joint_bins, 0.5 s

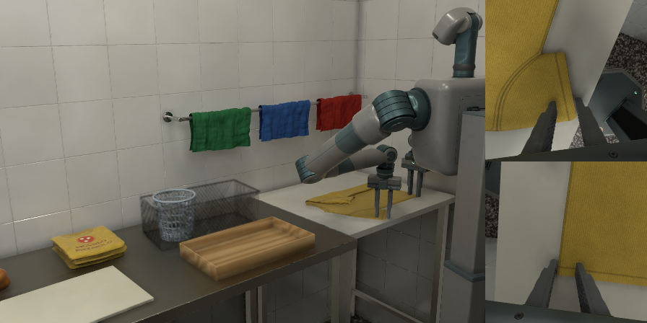R joints 37 31 -37 92 45 -104 -75, 611 -279 14, 0 0 -100, 95 32 0, 33. L joints 52 21 -85 117 54 -97 50, 416 22 14, 0 0 -100, -67 -74 0, 34. Torso joints 886. Base. Camera -1190 1127 710, 93 -29 -24, -30 -95 -2

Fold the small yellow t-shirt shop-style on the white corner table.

129 127 128 125 129 128 127 46 128 129 128 128 128 128 127 48 128 128 128 128
